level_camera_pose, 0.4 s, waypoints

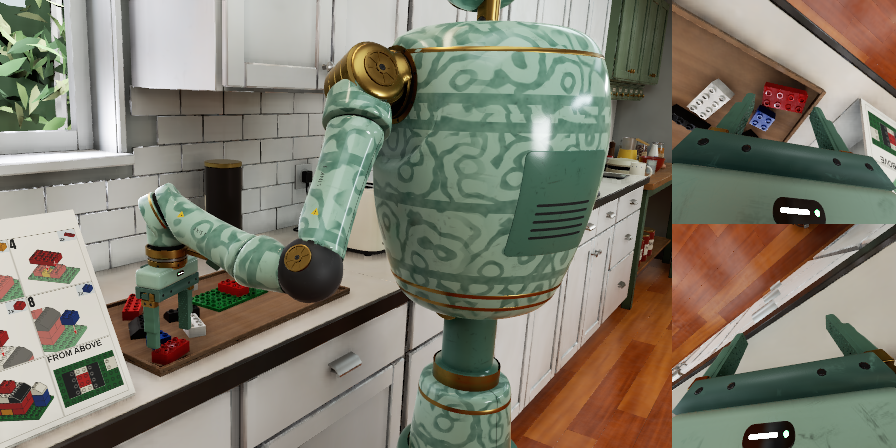R 366 389 1617, 0 100 0, -86 0 -50, 110. L -268 411 949, 0 100 0, -35 0 -94, 77. Base. Camera 1374, 1 22 98, 100 -4 0
R591597654500600500414500450110 L433603487500600500465500406077 B500500500

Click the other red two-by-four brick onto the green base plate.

L433609487500600500464500407077
